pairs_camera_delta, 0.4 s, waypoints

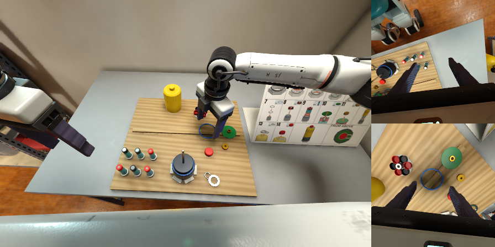R 85 9 549, 0 58 82, 50 71 -50, 90. L -272 53 333, 1 57 82, -98 -16 12, 86. Base. Head -2 55. Camera 1327, 0 -57 -82

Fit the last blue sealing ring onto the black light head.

R: position x=+7 y=-1 z=+17 rotation rx=+0.3 ry=-1.0 rz=-1.3 | L: position x=+0 y=+0 z=+0 | base forward=+0 left=+0 turn_left=+0.0 | head pan=+0.1 tilt=+0.0
